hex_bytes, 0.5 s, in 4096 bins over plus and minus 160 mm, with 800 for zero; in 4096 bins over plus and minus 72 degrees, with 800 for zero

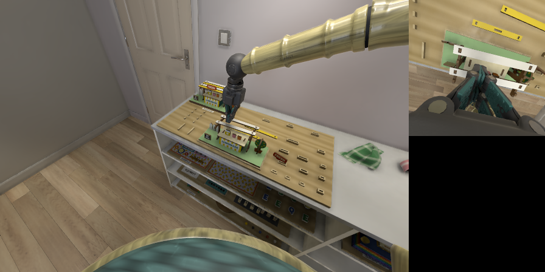R 121 439 580, 0 100 0, 84 1 -54, 0. Base. Head 9 44. Camera 630, 0 69 72, 100 0 0

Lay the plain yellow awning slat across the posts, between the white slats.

836CC6842800800800FFF800800800800800
